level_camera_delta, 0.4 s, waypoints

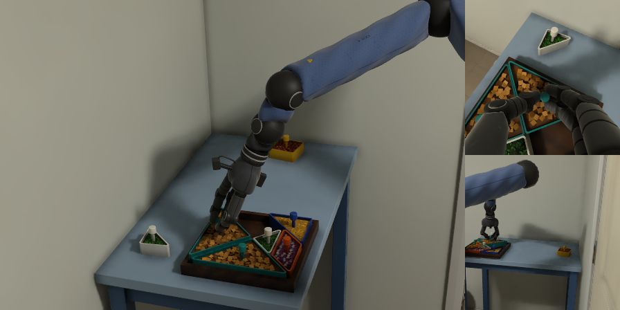R -65 857 1392, -44 90 -4, -10 -1 100, 5, tips 0 -14 176, 15 13 178, -15 14 178. Base. Camera 931, -2 44 90, 100 4 0

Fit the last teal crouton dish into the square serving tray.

R499505498500500500495t500513494i500491497m500490496
